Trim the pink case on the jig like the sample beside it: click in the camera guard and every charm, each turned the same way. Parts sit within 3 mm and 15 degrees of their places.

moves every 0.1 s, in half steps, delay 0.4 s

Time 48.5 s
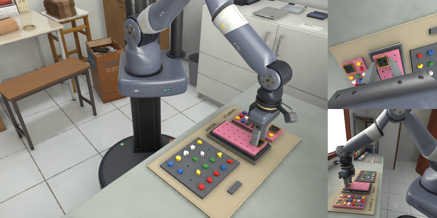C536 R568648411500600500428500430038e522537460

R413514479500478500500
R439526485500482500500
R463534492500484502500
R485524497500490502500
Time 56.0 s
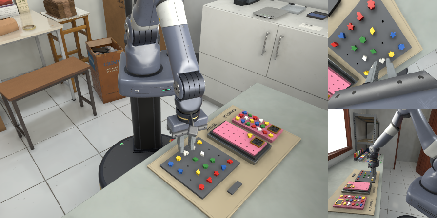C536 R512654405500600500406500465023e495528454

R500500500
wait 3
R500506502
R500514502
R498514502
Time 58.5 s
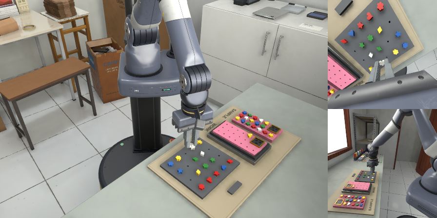C536 R519647408500600500409500458014e499524459

R586498534500480498500
R583498533500480500500
R583500533500482500500
R572502527500484498500
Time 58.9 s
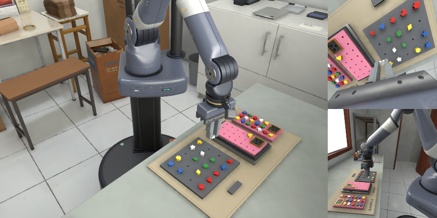C536 R538646414500600500416500446014e509526463

R552504521500486498500
R525504511
R507500505
hold
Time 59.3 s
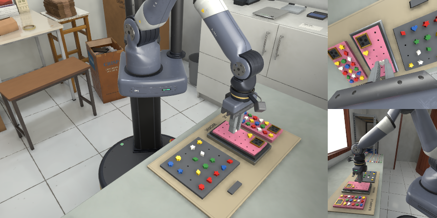C536 R556647421499600500424499435014e518528466

hold
hold
hold
hold
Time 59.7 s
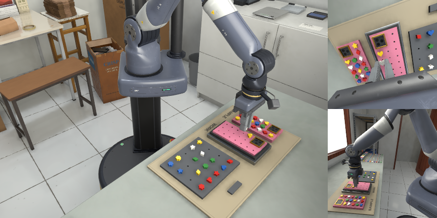C536 R561647423500600500427500432014e520529467

R496500499
hold
R498498500
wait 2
R498510500
R498518500
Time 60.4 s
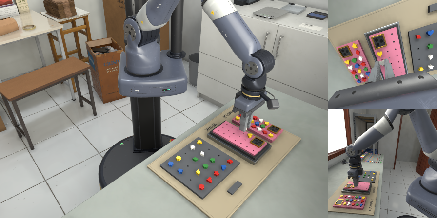C536 R561647423500600500427500432014e519529466

R498518502
R498512502
hold
R498500500
hold
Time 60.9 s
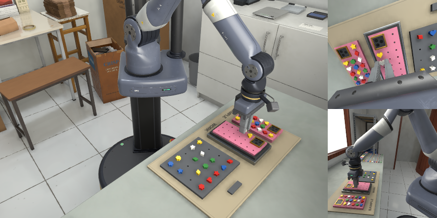C536 R561650423500600500427500432014e521531465

hold
R498506500
R498512502
R498518502
R497524503
R497524503
hold
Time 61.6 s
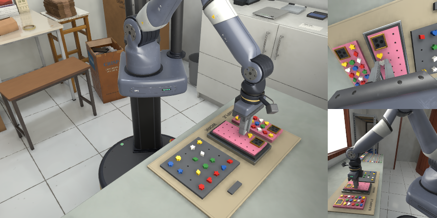C536 R561651423500600500427500432014e521532465

hold
hold
R498510502
R498500502502500502510
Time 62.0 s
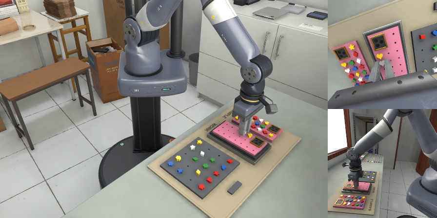C536 R561652423501600499427500432015e521532465

R498498502502500502504
hold
hold
R496494501
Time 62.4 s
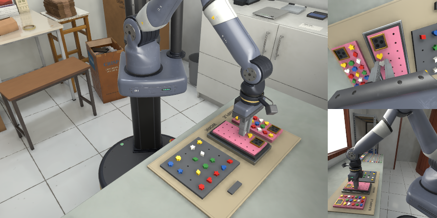C536 R561652423500600499427500432015e521532465

R498482500
R495472495500498498500
R475474469500494498500
R450484442500492500503
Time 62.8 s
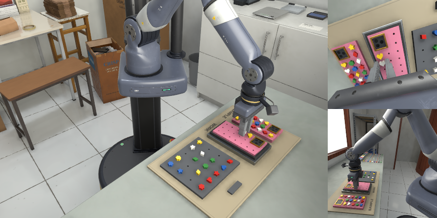C536 R561652423500600500427500432019e521532465

R439494428500490500500
R438498426500488500500
R438498426498488500500
R436498424498488500500
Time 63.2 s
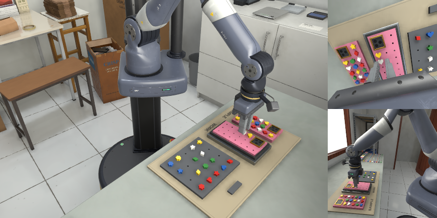C536 R558648418500600500429500430019e517530463

R436500424500488500500
R436500424500486500500
R439498428498488500500
R436498426498488500500
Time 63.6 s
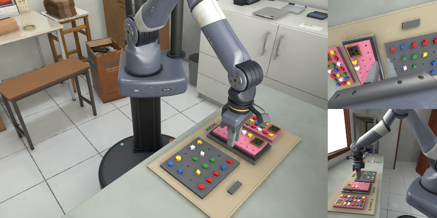C536 R543647400500600500436500423022e510533455

R436506426500488502500
R443514431500488500500
R460526451498490500500
R476532475498492500500
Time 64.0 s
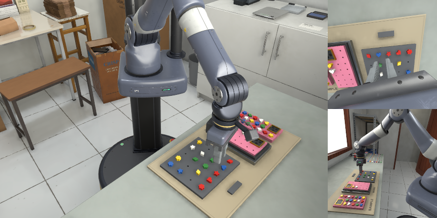C536 R531647385501600500443500418022e503538446

R490522490498494500500
hold
hold
hold
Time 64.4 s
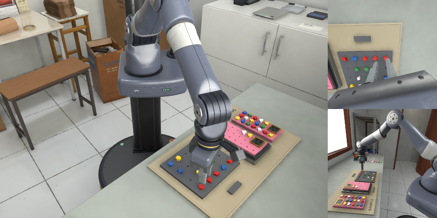C536 R521652373500600501450500413022e499546439

hold
hold
hold
hold
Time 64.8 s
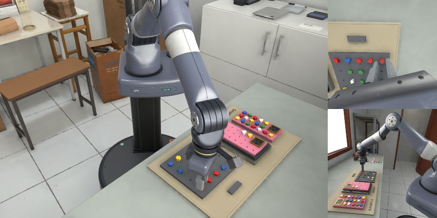C536 R520654372500600500451500413022e499547438

R501508504
R501514504500498500500
R500514502
R498508500
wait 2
R498498502500500500478
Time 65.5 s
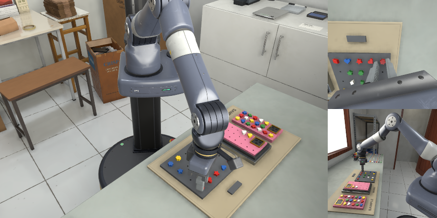C536 R520656372500600500452500412022e500548438

hold
hold
hold
hold
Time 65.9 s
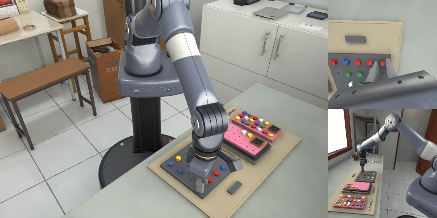C536 R520657372500600500452500412021e500548437

hold
R500484502
R501470506
R513454522500504500500
R526448543500510500500
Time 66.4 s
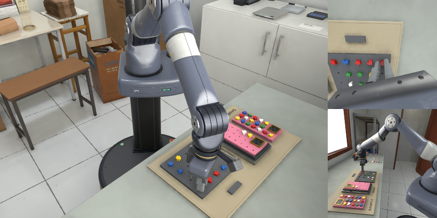C536 R520657372500600500452500412013e500548437

R541462565500512500500
R550484577500512500500
R553496582500512500500
R554498584502512498500
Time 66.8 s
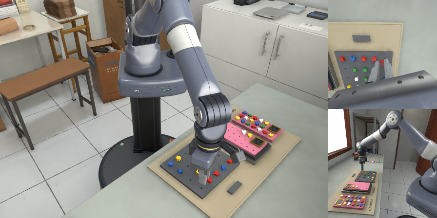C536 R525647378500600500448500414013e501542443

R554498586502514498500
R554498584500514500500
R554498584500512500500
R551498583502512500500
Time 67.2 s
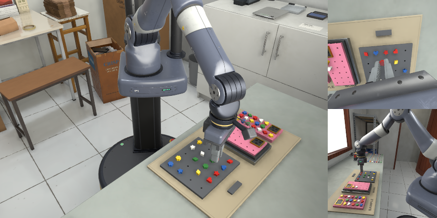C536 R535646393500600500442500419013e506534452

R552498585502512500500
R551500581500512498500
R542502568500510498500
R530504551500508500500
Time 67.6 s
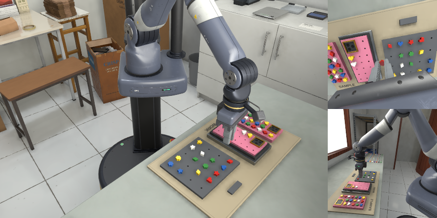C536 R549646414499600500433500426013e512529461

R516504525502506500500
hold
hold
hold
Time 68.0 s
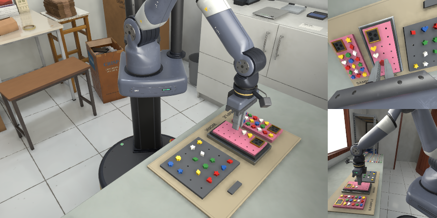C536 R557647426500600499428499430013e517527468

hold
hold
hold
hold
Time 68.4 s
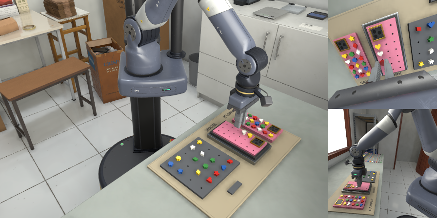C536 R558647427500600500427500431013e518527468

hold
R496510501
R496518501
R498518500
R498512500
R498506500
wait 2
